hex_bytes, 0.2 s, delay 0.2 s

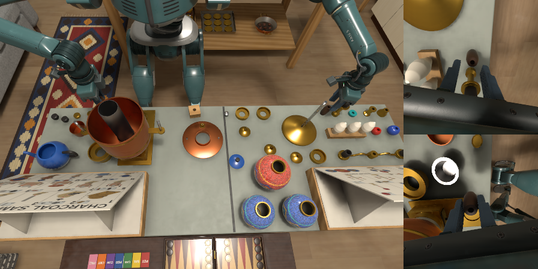R -342 636 438, 1 100 0, -18 0 98, 24. L 537 690 476, 1 100 0, 23 0 97, 36. Base. Camera 770, 2 90 44, 100 -2 0

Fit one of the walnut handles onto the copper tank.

82E6615F48177F2995FEE800800800800800800AB9800800800
